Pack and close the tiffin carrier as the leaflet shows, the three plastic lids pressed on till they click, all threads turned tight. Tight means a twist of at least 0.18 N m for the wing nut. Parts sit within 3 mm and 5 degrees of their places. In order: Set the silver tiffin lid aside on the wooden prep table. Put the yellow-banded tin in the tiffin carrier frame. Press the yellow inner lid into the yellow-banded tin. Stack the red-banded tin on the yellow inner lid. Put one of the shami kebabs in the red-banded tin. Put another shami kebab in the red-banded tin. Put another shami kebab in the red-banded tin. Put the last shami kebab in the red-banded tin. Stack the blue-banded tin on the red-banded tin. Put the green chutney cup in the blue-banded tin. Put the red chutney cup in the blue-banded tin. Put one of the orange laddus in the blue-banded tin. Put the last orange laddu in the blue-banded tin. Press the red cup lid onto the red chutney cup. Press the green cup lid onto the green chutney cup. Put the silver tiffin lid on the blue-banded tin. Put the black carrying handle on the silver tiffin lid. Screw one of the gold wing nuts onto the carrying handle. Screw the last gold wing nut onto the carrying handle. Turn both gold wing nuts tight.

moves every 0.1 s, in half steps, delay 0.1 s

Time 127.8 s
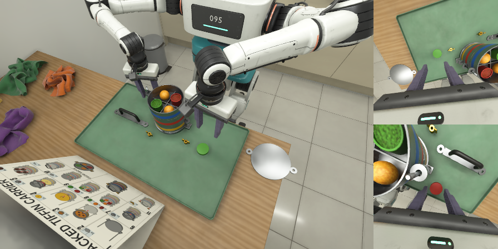C559 R453657386500600500402500519055e410588448 L514632322499600501420499560055e586559345

L517574480500512500500e508530484
L508558490
L502540498
L500518500
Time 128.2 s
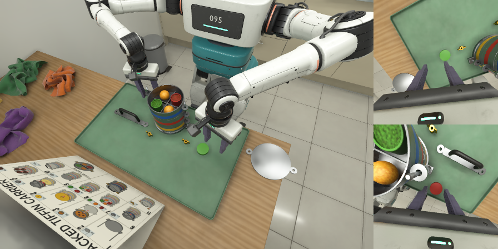C559 R453657386500600500402500519055e410588448 L519647318500600501427500569055e588566341

L500506500
hold
hold
R498516500
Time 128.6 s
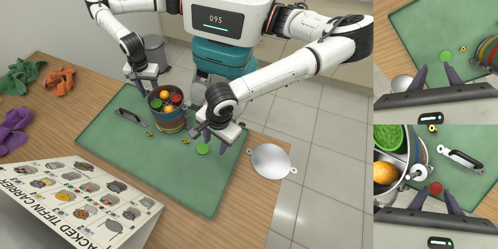C559 R453657386500600500402500519055e410588448 L519649318500600500427500568055e588567341

R498532498
R498536498
R500530500
R500518500
